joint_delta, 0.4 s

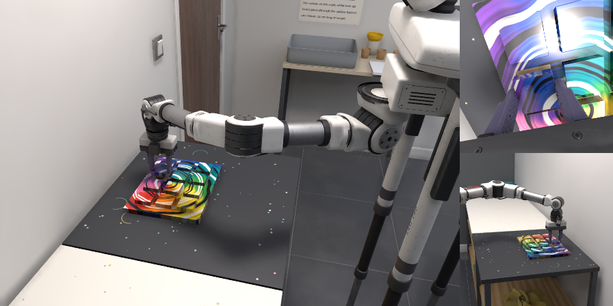R joints -32 94 100 70 82 82 52, 867 -29 50, 0 -1 -100, -100 -1 0, 49. Torso joints 639. Base. Camera 439 934 749, 17 -83 -52, -98 -22 3

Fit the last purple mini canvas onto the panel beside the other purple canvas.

R503490507497506491500499 B500500500
